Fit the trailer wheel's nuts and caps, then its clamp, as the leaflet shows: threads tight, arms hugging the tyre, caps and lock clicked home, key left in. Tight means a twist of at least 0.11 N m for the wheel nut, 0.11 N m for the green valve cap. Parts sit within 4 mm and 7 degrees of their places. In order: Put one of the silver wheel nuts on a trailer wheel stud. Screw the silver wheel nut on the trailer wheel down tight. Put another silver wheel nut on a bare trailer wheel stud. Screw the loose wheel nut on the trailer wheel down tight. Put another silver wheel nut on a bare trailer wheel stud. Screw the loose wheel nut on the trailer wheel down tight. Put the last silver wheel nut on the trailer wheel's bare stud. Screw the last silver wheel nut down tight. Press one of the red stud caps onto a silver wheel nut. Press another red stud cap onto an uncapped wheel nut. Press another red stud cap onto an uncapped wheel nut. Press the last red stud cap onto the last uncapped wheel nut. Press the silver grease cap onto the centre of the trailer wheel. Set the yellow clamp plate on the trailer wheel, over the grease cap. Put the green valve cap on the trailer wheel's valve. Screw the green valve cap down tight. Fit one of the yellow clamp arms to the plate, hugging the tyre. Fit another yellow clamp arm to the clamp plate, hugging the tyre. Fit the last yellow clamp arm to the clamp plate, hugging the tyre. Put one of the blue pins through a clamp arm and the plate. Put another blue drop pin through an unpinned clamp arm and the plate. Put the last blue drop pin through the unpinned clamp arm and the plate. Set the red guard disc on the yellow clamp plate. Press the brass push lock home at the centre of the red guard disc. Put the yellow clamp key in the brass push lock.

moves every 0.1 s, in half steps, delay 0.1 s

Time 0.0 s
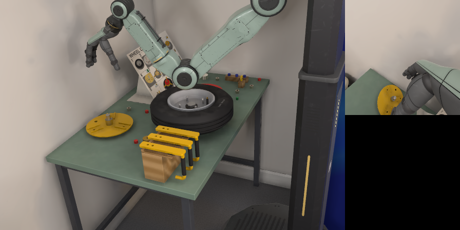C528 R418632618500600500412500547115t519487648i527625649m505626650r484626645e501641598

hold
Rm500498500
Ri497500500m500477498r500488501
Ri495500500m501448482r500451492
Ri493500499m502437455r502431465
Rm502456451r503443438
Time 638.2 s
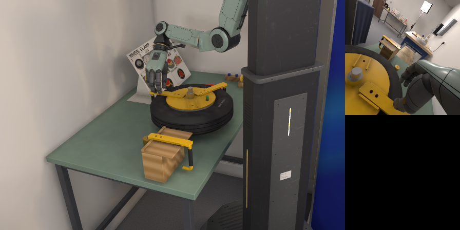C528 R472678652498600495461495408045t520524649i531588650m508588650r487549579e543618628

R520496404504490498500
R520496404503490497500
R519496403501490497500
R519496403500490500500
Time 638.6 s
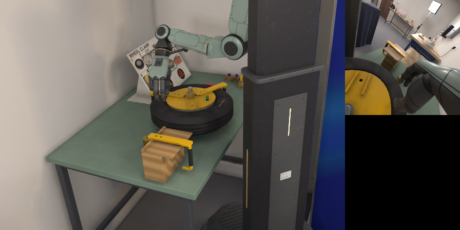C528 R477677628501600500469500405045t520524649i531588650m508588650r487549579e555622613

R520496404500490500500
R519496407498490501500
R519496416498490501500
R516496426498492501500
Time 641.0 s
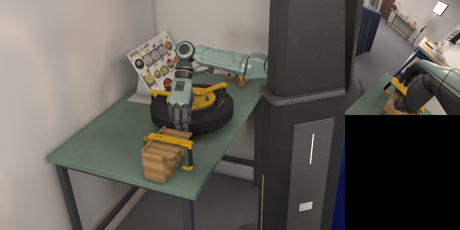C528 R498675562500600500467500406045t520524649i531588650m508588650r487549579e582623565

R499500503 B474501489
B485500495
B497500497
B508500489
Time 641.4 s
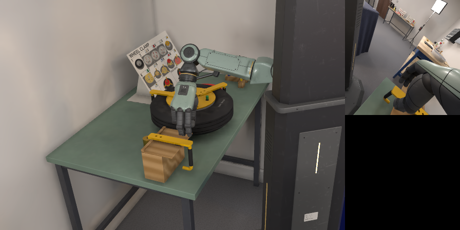C528 R500675555500600500464500407045t520524649i531588650m508588650r487549579e585623553

B518500476
R501500506 B526499463
B533499452
B538498446
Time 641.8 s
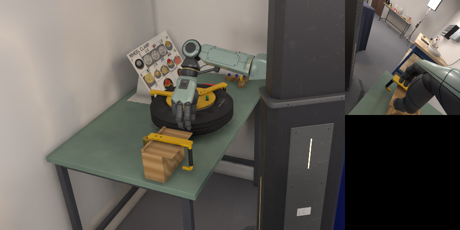C528 R501675575500600500455500411045t520524649i531588650m508588650r487549579e586623564

B540498442
B540498443
B538498447
B534499453
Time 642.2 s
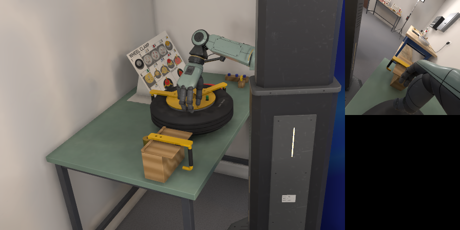C528 R508675607500600499440499420045t520524649i531588650m508588650r487549579e589623581

B527499463
B518499474
B509500487
hold
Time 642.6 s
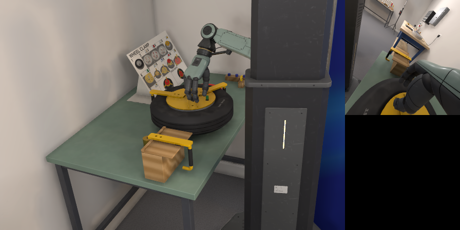C528 R514675622500600499434499425045t520524649i531588650m508588650r487549579e592623589

R498500494
hold
hold
hold
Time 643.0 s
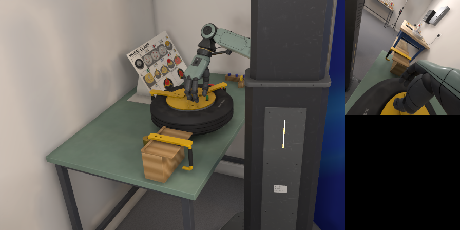C528 R513675621500600500434500425045t520524649i531588650m508588650r487549579e592623589

hold
hold
R490502472500496500500
R478504444500494500500
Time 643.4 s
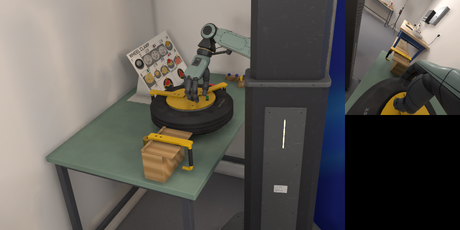C528 R513675620500600500434500425045t520524649i531588650m508588650r487549579e592623589

R472506423500492500500
R468506409500490500500
R465506402500488500500
R464506400499488503500
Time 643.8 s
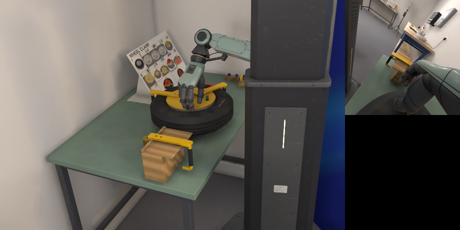C528 R507676603501600501439501420045t520524649i531588650m508588650r487549579e595623588

R464508400499488503500
R464508400498488501500
R462506401496488502500
R463506403496490502500
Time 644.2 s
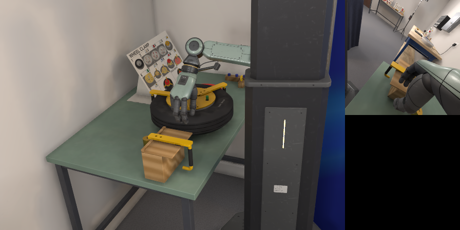C528 R498678581501600501447502415045t520524649i531588650m508588650r487549579e594623589

R465506408496490502500
R469506417497490503500
R475504432499492503500
R482502449498494501500
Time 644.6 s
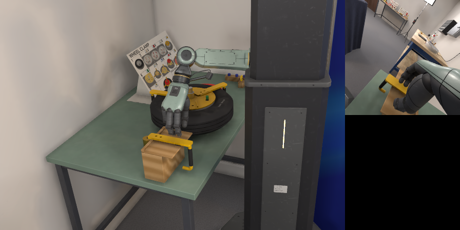C528 R491680562500600501454501411045t520524649i531588650m508588650r487549579e587623590

R491500473
R497500493
hold
hold
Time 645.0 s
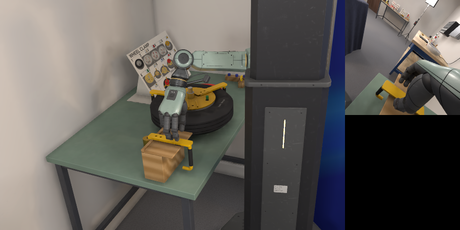C528 R489680557500600500455500411045t520524649i531588650m508588650r487549579e584623590

R499508498t500501500i500499500m500499500
R496518495t500504499
R496520495498502501500t500501500
R496520495
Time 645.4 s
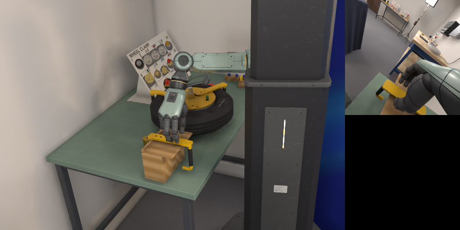C528 R489683556500600500455500411042t520526649i531587650m508587650r487549579e584623590

R499520498
R499518498
R500516500
R500512500
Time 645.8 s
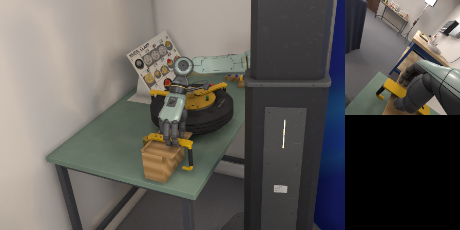C528 R489687556500600499455499411043t520525649i531587650m508587650r487549579e583623590

R500506500
R500506500
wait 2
R500504500t499502500i500499500m500499500
R500502500t500506499i500498500m500498500
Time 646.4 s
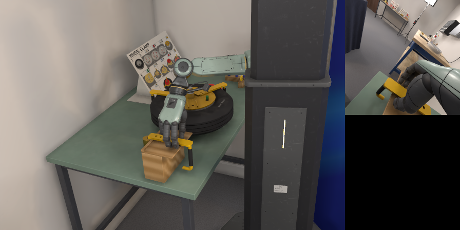C528 R488687556500600500454500411043t520525649i531587650m508587650r487549579e583623590

Rt501518496i499492499m500492498r500500498
Rt502532491i498485497m499486496r500500496
R502500499t504537486i498481495m499482494
Rr500500497
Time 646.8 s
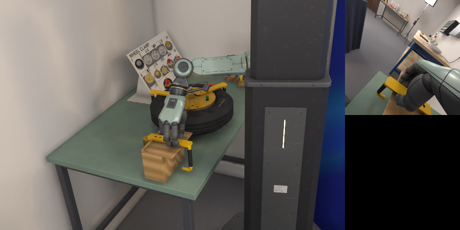C528 R488687556500600499454499411026t520536647i530581649m508581648r487549576e583623590

Rt503534487i499481495m499482494r500500497
Rr500500497
Ri498481494m499482493r500501497
R500500500r500501497
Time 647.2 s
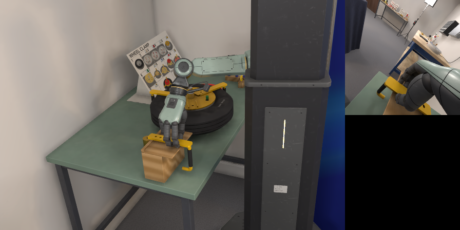C528 R488687556500600499454499411025t520536647i531581650m508581649r487549573e583623590

hold
Rr500501497
hold
hold
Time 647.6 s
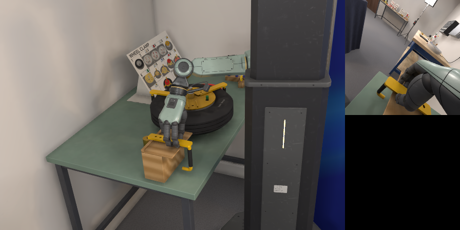C528 R488687555500600499455499411025t520536647i530581649m507581649r487551568e583623590

Rr500501499
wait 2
R500498500
R500496500
R500492500
R500488500
R503486501
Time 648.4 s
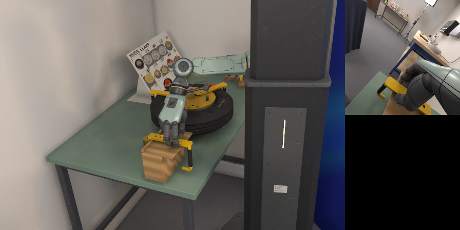C528 R488686556500600499455499411025t520536647i530581649m507581649r487551568e583623590

R504486505500504500500
R507486510500510500500
R512486517500514500500
R519488524500520500500
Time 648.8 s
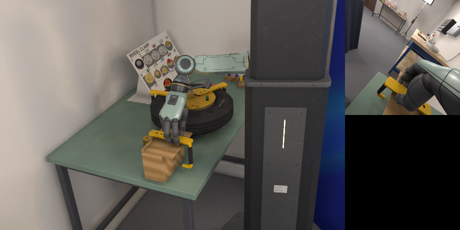C528 R490684557500600500450500413025t520536647i530581649m507581649r487551568e585623590

R524492531500528500500
R526496537500532500500
R527498538500532500500
R528498540500534500500
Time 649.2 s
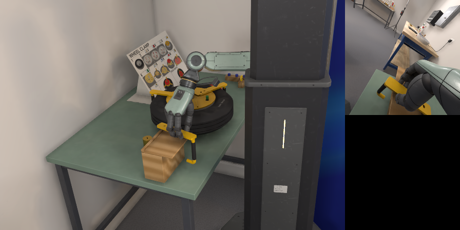C528 R495683566500600499431499428025t520536647i530581649m507581649r487551568e599623590

R529498542500534500500
R527498543502534499500
R525498544503534501500
R524496542501534502500
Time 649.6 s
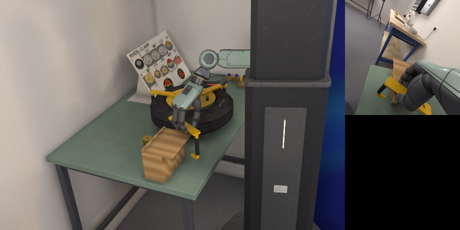C528 R501684575500600499414499449025t520536647i530581649m507581649r487551568e611621589

R522498541500534500500
R518498538502534499500
R519500533502534499500
R516500528502532499500
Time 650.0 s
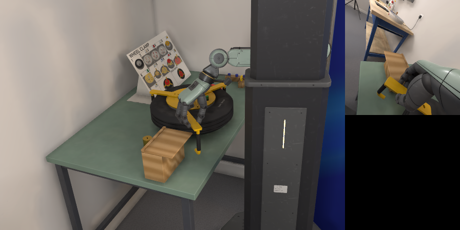C528 R505684583500600499405499470025t520536647i530581649m507581649r487551568e617619587

R515498524502530499500
R512496517501524502500
R509498511501516502500
R505500507502508499500
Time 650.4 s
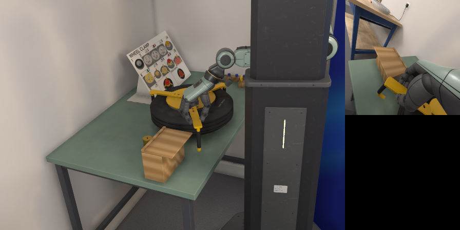C528 R508684587499600499400499490025t520536647i530581649m507581649r487551568e623618587

hold
R500496500
hold
hold
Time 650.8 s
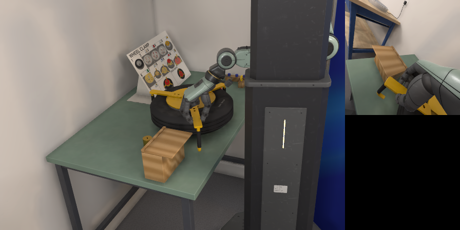C528 R509684588500600500400500492025t520536647i530581649m507581649r487551568e624617587

R501500502
R501504506
R499506509
R499506509501500502500
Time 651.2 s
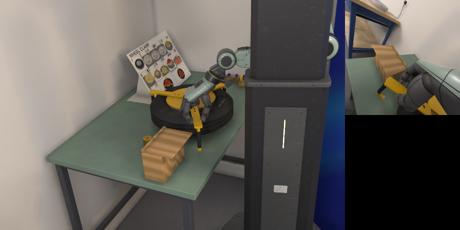C528 R509685589500600500400500492025t520536647i530581649m507581649r487551568e624617587

R499502509
R499500509
R500498511
R500496511
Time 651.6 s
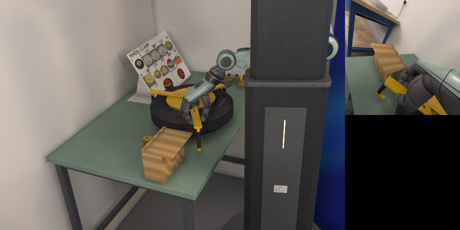C528 R508686591499600500400499492025t520536647i530581649m507581649r487551568e623618586

R498496512
R498496512
R499498509
hold
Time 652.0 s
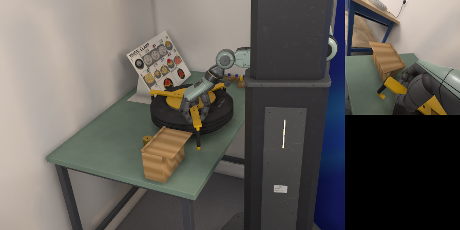C528 R508686594499600500400499492025t520536647i530581649m507581649r487551568e622618584

hold
hold
R501496513
R499496524
R498498536
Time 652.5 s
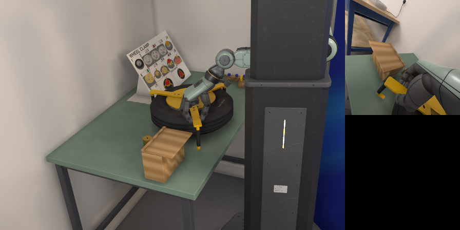C528 R508686595499600500400499492025t520536647i530581649m507581649r487551568e622618583

R498500542t502534486
R497500545
R497498545500500500500
R498498536
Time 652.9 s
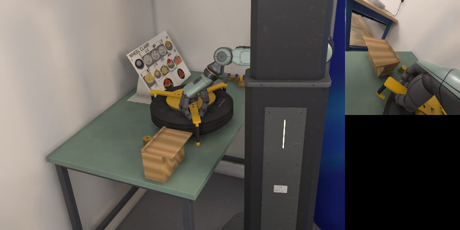C528 R508687605499600500400499492025t520536647i530581649m507581649r487551568e616619579

R498498527
R499498518
R500498511
hold
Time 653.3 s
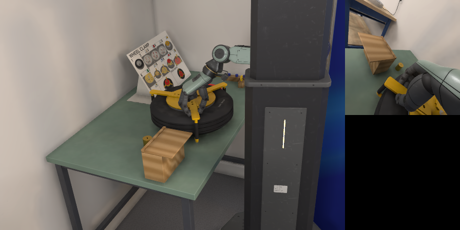C528 R507687610499600500400499492025t520536647i530581649m507581649r487551568e614620578

hold
R500496500
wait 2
R499498503
R499500503
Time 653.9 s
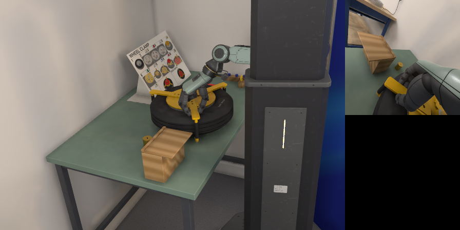C528 R507687610499600500400499492025t520536647i530581649m507581649r487551568e614620578

hold
R500502500t501526491i499486496m500487495
Rt500509498i500495499m500495499
R500500500t500499500i500501500m500501500
hold
Ri500501500m500501500
Rt500500499i500501500
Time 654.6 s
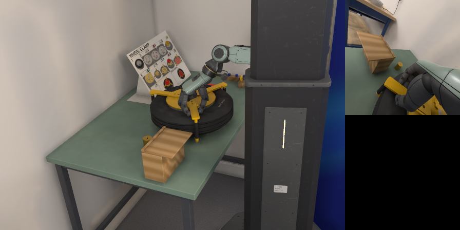C528 R507687611499600500400499492030t520533648i530583650m508583649r487551568e613620578

Rt500498500i500503500m500503500
Rt500491500i500507500m500508500r500499503
Rt500490501r500498507
Ri500503500m500503500r500497508
Rt499495501m500499500r500499507
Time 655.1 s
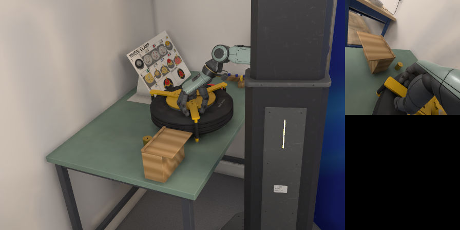C528 R507687611499600500400499492045t520525648i530589650m508590649r487549574e613620578

Rt499496501i500499500r500499505
R502500499r500500503
R502496499
R500490500
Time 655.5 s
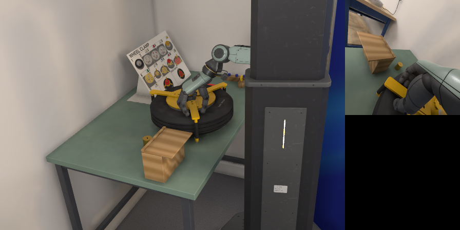C528 R507687611499600500400499492047t519522649i530589650m508588649r487548579e613620578

R500480500t500501500
R500474500t500502499
R500470500
R500468500t500501500
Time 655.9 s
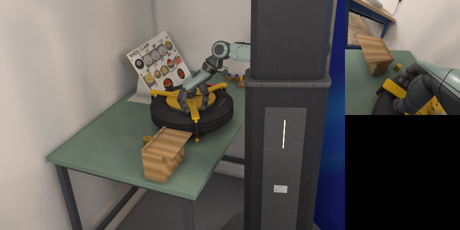C528 R507682611499600500400499492046t519523648i530588650m508588649r487548579e614620578

R500478500
hold
R498500501
hold
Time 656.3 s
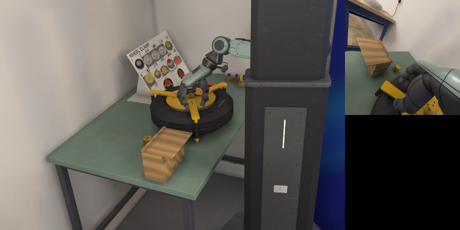C528 R507679611499600500400499492046t519524649i530588650m508588649r487548579e614620578

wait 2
Rt500499500i500502501m500499500
Rt500492502i498511503m500489496
Rt500479502i495523502m499474476
Rt500470499i494525499m499468454
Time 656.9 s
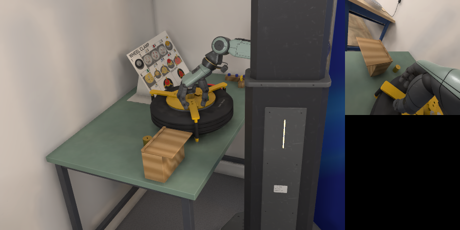C528 R507679611499600500400499492051t519518650i529597652m508580646r487548579e614620578

Rt500474497i493523496m500479450
Rt500484497i494514496m501493469
Ri496506498
Rm501500497
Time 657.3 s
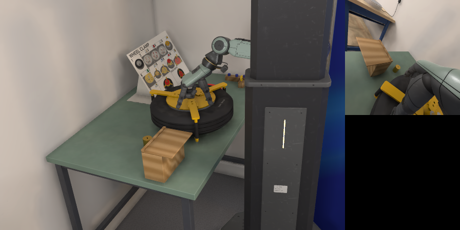C528 R507679611499600500400499492081t519488648i521624649m507553592r487548579e614620578

hold
R501486506500504500500t501503501i500495501
R503464516500510500500t500507501i500491501
R507450536499516498500t500510501i500490501
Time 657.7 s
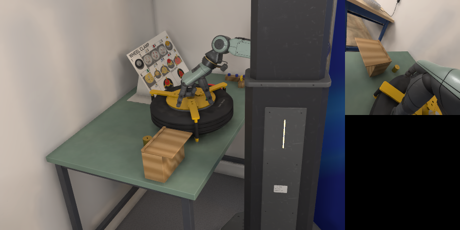C528 R507675612499600500400499496076t520491648i520618650m508553590r487548579e614620578

R511452563499522498500t500510500i500491500
R516466582501524497500t500510500i500491500
R522484593501524497500t500510500i500490500
R526496597501524497500t500510500i500490500
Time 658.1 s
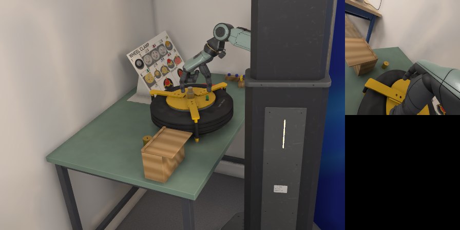C528 R511668629499600500401500513056t520504649i520606650m508553590r487548579e608620576

R528500597502526499500t500511500i500489500
R532500595502526499500t500511500i500489500
R536500595502526499500t500510500i500489500
R540502594501526497500t500510500i500490500
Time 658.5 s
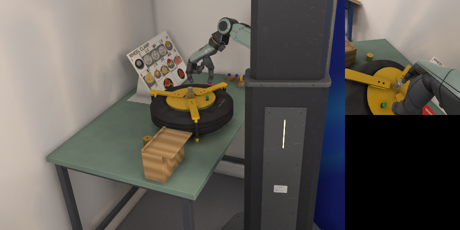C528 R517668647499600499404499530038t520516649i520593650m508553590r487548579e602621577

R544502592501524497500t500510500i500490500
R546500591502524499500t500510500i500495500
R548500588502526499500t500509500i500495500
R552500586501526497500t500503499i500494499m500500499
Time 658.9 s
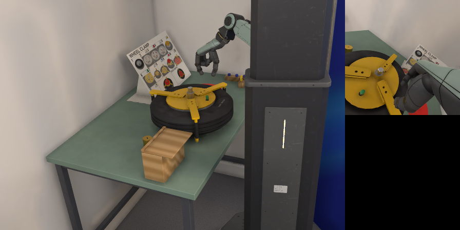C528 R526668667499600499412499547020t519528649i520583650m508553590r487548579e595622581

R556500585501526497500t501514496i503481495m500500496r500500498
R558500584504526498500t500501500i500499500m499500500r500500501
R561502581504526498500t500505500i500497500m499500500r500500499
R560508574501524497500t501512497i501491497m500500497r500501497
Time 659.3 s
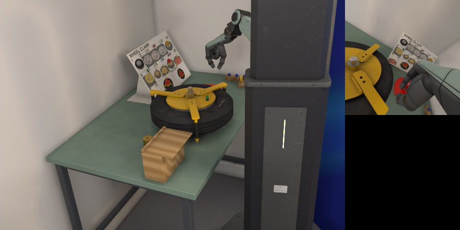C528 R539668686499600500423500563008t520536648i521574649m508553588r487548579e591623588

R556516565501522497500t500497501i499505501m500500501r500500501
R543528549501518497500
R527538528502516499500
R513530514502510499500
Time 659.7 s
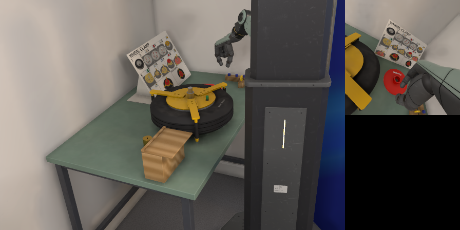C528 R549672698500600499433500574011t520535648i521577650m508553589r487548580e590623595

R504514505
Ri500501500
hold
hold
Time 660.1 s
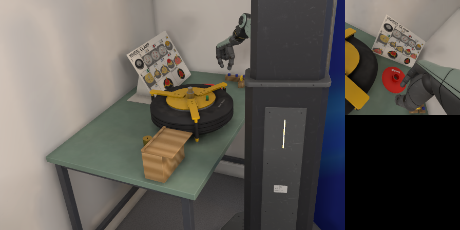C528 R550675699500600500435500576014t520533649i521579650m508553590r487548580e590623595

R500504500
R502514499e501514497
R502530499e499532498
R500542500e499542498
R498552501e500542500
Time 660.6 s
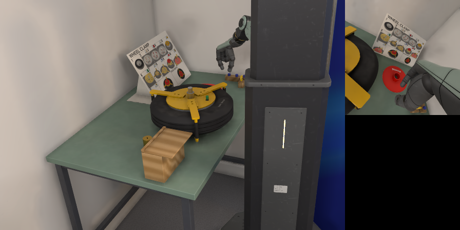C528 R551680699500600500435500576014t520533649i521579650m508553590r487548580e590629595

R500550500e499540498
R500542500e499540498
R500540500e499540498
R500538500e500540500
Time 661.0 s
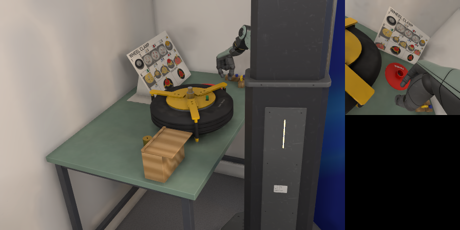C528 R550689699500600500435500576014t520533649i521579650m508553590r487548580e590635595

R500538500e500540500
R500538500500502500500e500540500
R500538500e500540500
R500532500e500540500
